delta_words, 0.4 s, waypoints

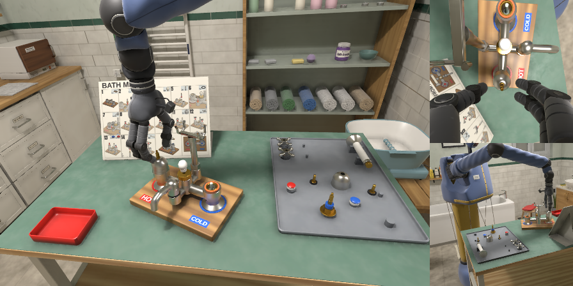R -192 390 597, 0 100 0, -50 0 -87, 55, tips 0 -40 177, 15 38 178, -15 38 178. Base. Camera 552, -3 54 84, 100 6 0

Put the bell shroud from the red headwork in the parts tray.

R down 51 away 1 tipaway 0 open 1t500499500i500501500m500501500 B500500500
